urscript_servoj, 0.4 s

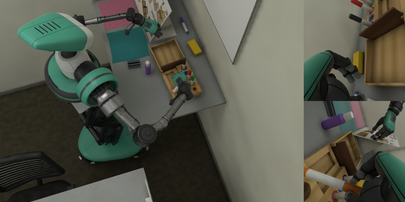R joints 8 73 -22 101 117 -48 -103, 450 -306 157, 49 10 -87, 0 99 12, 5, tips 15 32 124, 16 60 126, 7 44 65, -9 40 58, -20 38 54. L joints 34 28 -40 95 51 -54 -45, 546 53 151, 45 1 -89, -26 96 -12, 27, tips 15 -26 124, 24 -68 126, 6 -67 125, -10 -40 66, -21 -39 60. Torso joints 449. Base. Camera -142 -890 1761, 22 34 -92, 79 -61 -4
servoj([0.1473, 1.2766, -0.3868, 1.7587, 2.0423, -0.8432, -1.8028]) # right
rq_move(241) # right
set_thumb([0.015, 0.032, 0.124]) # right
set_index([0.016, 0.060, 0.126]) # right
set_middle([0.007, 0.044, 0.065]) # right
set_ring([-0.009, 0.040, 0.058]) # right
set_little([-0.020, 0.038, 0.054]) # right
servoj([0.5896, 0.4908, -0.7031, 1.6498, 0.8961, -0.9347, -0.7930]) # left
rq_move(184) # left
set_thumb([0.015, -0.026, 0.124]) # left
set_index([0.024, -0.068, 0.126]) # left
set_middle([0.006, -0.067, 0.125]) # left
set_ring([-0.010, -0.040, 0.066]) # left
set_little([-0.021, -0.039, 0.060]) # left
set_torso([0.449])
set_base([0.000, 0.000, 0.0000])

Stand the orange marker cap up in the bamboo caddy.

servoj([0.0361, 1.1487, -0.1685, 1.6193, 2.1950, -0.8676, -2.4089]) # right
rq_move(255) # right
set_thumb([0.016, 0.042, 0.121]) # right
set_index([0.017, 0.051, 0.123]) # right
set_middle([0.007, 0.044, 0.066]) # right
set_ring([-0.009, 0.040, 0.057]) # right
set_little([-0.019, 0.038, 0.054]) # right
rq_move(185) # left
set_index([0.024, -0.067, 0.126]) # left
set_little([-0.021, -0.039, 0.059]) # left
set_base([0.000, 0.000, 0.0002])
